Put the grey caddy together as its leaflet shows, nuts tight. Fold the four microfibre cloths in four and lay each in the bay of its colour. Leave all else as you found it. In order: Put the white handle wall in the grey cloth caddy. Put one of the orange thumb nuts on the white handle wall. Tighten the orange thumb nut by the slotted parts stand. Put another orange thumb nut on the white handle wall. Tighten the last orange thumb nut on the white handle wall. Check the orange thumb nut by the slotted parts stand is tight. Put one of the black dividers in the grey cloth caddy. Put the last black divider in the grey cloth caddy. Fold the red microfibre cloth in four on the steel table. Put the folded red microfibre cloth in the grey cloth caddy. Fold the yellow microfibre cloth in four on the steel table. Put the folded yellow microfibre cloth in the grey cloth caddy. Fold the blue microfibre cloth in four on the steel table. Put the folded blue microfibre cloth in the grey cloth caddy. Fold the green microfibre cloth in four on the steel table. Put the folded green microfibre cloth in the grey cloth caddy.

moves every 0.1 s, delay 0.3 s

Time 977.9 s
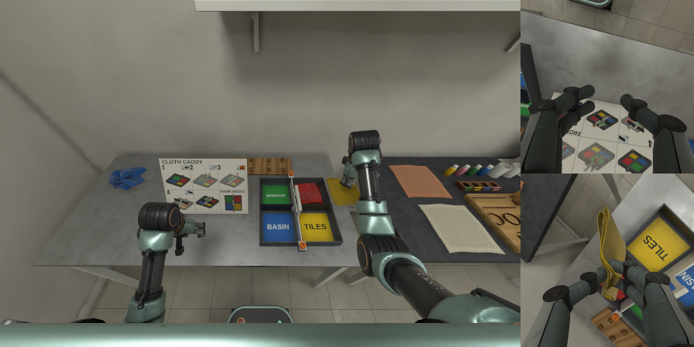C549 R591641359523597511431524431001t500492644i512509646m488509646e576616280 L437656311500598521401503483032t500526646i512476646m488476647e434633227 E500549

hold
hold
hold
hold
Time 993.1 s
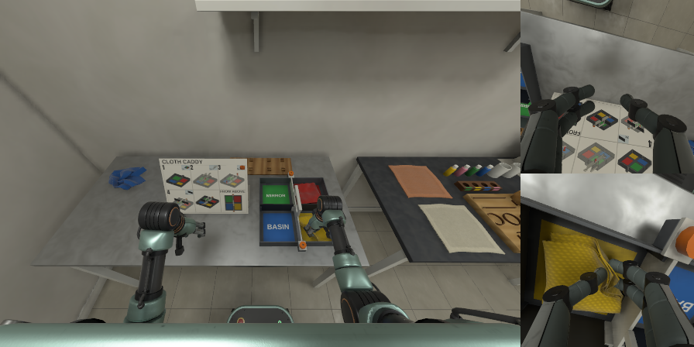C549 R561697331497600499408497461000t500492644i512509646m488509646e562631252 L437656311500598521401503483032t500526646i512476646m488476647e435633227 E500549

Rt500489501i500509501m500508501
Rt500494501i500506501
Rm500502500
hold
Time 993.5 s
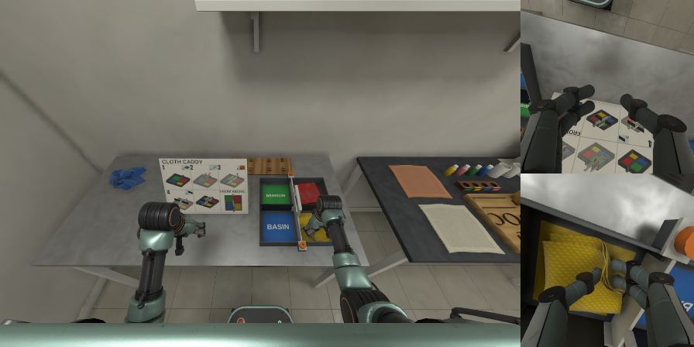C549 R561697331497600498408497461016t500482645i512516646m488516646e562631252 L437656311500598521401503483032t500526646i512476646m488476647e435633227 E500549

hold
R497494497
R494489494
R492485492
R492483491
R492481491
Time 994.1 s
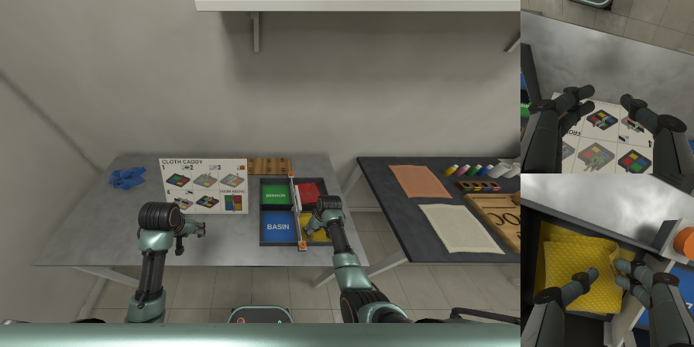C549 R560696330497600499408497461021t500480646i512518647m488518646e561631251 L437656311500598521401503483032t500526646i512476646m488476647e434633227 E500549

R494481493501500500500
R499480495502500499500
R505480496503500497500
R507479496505500496500
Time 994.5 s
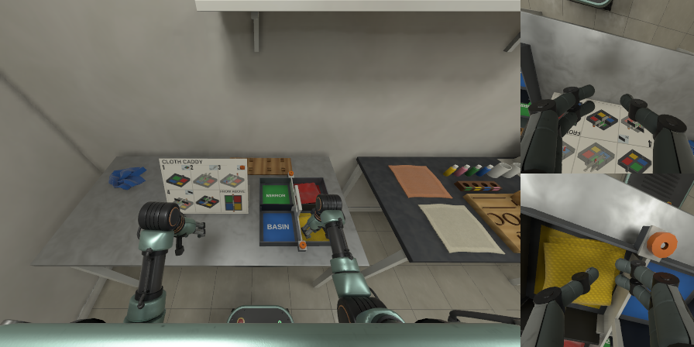C549 R557689327497600499408497461021t500480646i512518647m488518646e559632248 L437656311500598521401503483032t500526646i512476646m488476647e435633227 E500549

R507479496505499496500
R508479496505499496500
R508480497505500497500
R508480497505500497500
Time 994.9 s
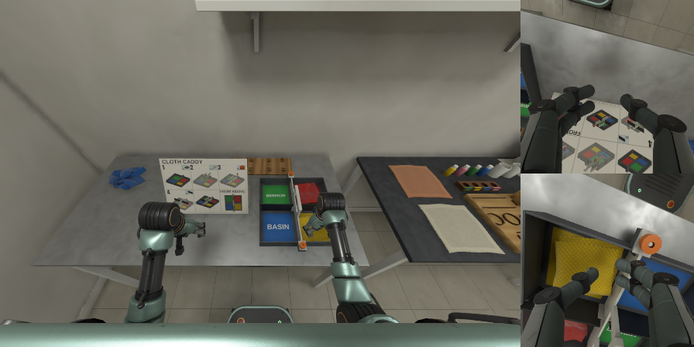C549 R558681326501600505408502461021t500480646i512518647m488518646e558632244 L437656311500598521401503483032t500526646i512476646m488476647e434633227 E500549

R508480497505500496500
R506483498504500497500
R504488498502500498500
R503492498
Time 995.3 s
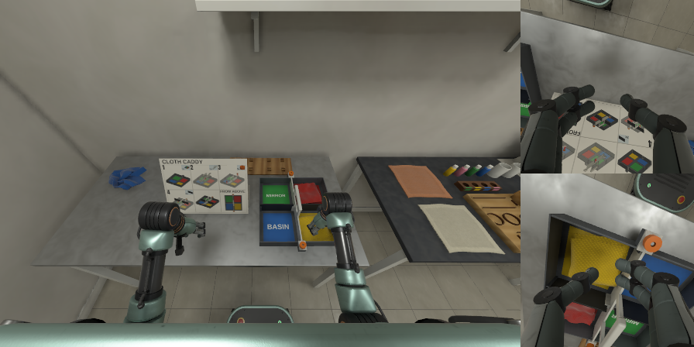C549 R562673325505599512409510461021t500480646i512518647m488518646e559633241 L437656312500598521401503483032t500526646i512476646m488476647e435633227 E500549

R501497499501500499500
hold
hold
R500497499500505501500
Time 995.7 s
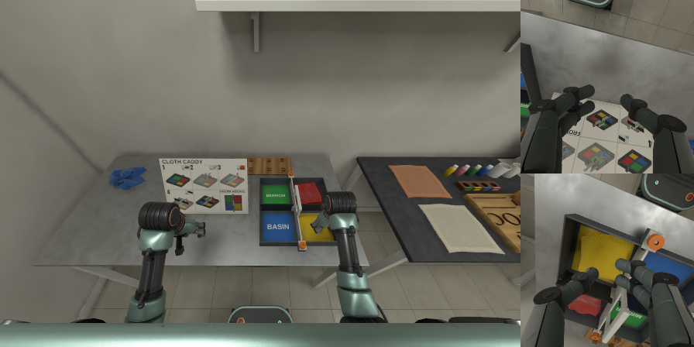C549 R564669325508599514409513461021t500480646i512518647m488518646e559633240 L437656312500598521401503483032t500526646i512476646m488476647e435633228 E500549

R500496499500510503500
R501494500500514504500
R501494499500516505500
R501493499500517505500
